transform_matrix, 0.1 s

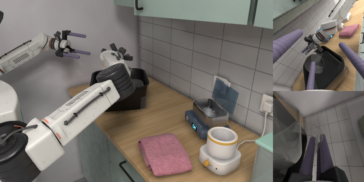R 790 333 286, 78 60 -18, -17 48 86, 17. L 554 369 358, 58 -80 -11, -77 -51 -39, 116. Camera 37 -822 693, 53 74 -42, 81 -59 -3
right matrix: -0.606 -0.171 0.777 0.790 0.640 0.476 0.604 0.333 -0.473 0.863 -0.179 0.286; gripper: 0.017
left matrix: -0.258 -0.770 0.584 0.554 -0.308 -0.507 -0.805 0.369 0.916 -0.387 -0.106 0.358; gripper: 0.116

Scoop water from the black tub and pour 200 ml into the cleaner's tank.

right matrix: -0.554 -0.252 0.793 0.785 0.604 0.535 0.591 0.336 -0.573 0.807 -0.144 0.249; gripper: 0.007
left matrix: -0.259 -0.769 0.584 0.554 -0.309 -0.507 -0.805 0.369 0.915 -0.389 -0.106 0.358
